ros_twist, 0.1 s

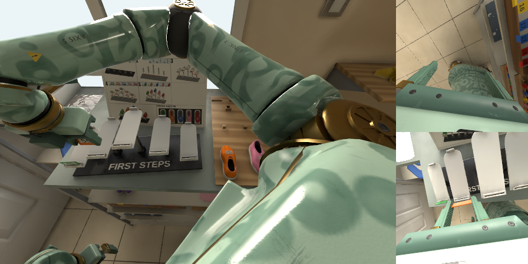R 503 -48 1009, 28 -16 -95, -72 -69 -10, 43. L 377 167 660, 0 0 -100, 0 -100 0, 110. Base. Head -50 49. Camera 146 -59 1299, 42 -50 -76, -76 -65 0

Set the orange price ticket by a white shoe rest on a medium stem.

right_twist: {linear: {x: 0.006, y: 0.022, z: -0.080}, angular: {x: 0.00, y: 0.00, z: 0.00}}
right_gripper: {position: 0.033}
left_twist: {linear: {x: 0.000, y: 0.000, z: 0.000}, angular: {x: 0.00, y: 0.00, z: 0.00}}
left_gripper: {position: 0.110}
cmd_vel: {linear: {x: 0.000, y: 0.000}, angular: {z: 0.00}}
head: {pan: 0.00, tilt: 0.00}
